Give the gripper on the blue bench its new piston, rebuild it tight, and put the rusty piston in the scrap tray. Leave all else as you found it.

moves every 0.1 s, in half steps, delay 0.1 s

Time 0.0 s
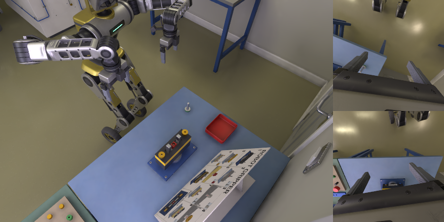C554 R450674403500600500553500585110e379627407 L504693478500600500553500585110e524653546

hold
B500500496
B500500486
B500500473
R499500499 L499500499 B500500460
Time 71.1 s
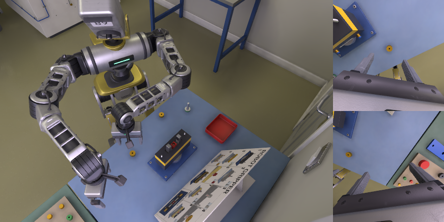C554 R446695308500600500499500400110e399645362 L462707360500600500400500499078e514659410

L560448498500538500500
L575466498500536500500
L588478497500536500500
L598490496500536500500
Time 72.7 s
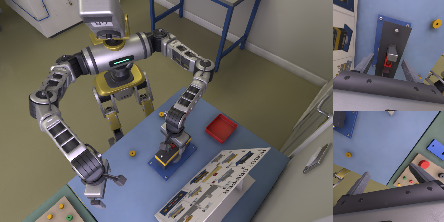C554 R446695308500600500499500400110e399645362 L508716359500600500428500569078e540667423

L500506500500500500467
hold
hold
hold
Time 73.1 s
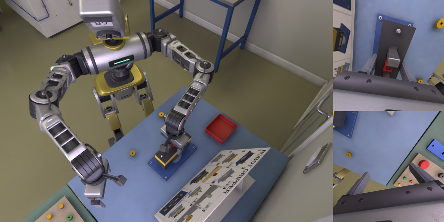C554 R446695308500600500499500400110e399645362 L508719359500600500428500569058e540668423

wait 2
L500484500
L500466500
L499448499
L497442500499500499500
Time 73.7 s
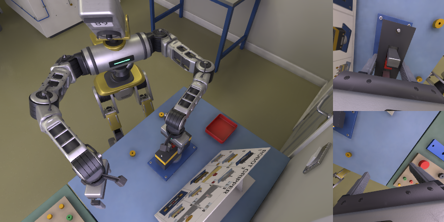C554 R447695308500600500499500400110e399645362 L508714359500600501428499569058e540666423

L499438501
L499438501
L490434509
L476434521
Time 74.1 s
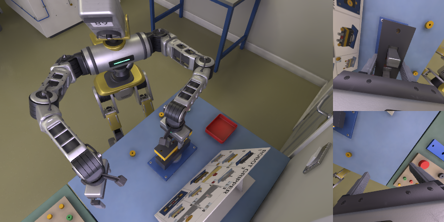C554 R447695308500600500499500400110e399645362 L507704359500600500428500569058e539661423

L452450542
L437476561e511484512
L429502568e511484512
L431520567e507492507
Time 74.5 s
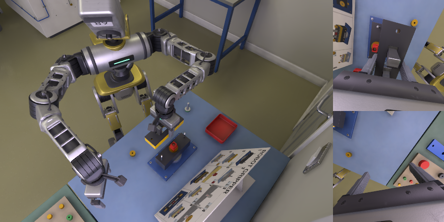C554 R447695308500600500499500400110e399645362 L495697371500600500428501569058e541656425

L440544559e504510502
L450564547
L468582531
L483590517
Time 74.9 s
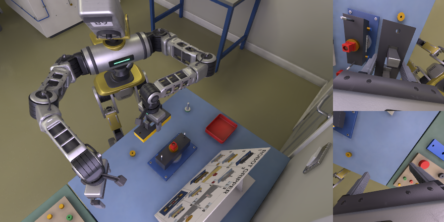C554 R446695308500600500499500400110e398645362 L484709380500600500428500569058e541659425

L494594508
L497592503
L499576501
L500554500
